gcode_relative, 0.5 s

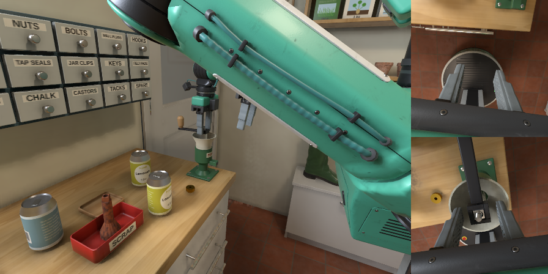R 566 -130 181, 2 0 -100, -9 -100 0, 46. L 395 -31 251, 16 -2 -99, -16 -99 0, 42. Camera 257 563 412, 38 -87 -33, -91 -41 3

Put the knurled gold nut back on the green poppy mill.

T1 G91 G1 X3.9 Y17.9 Z42.9 A0.2 B0.1 C5.8 S40.4
T2 G91 G1 X-0.2 Y-0.1 Z0.0
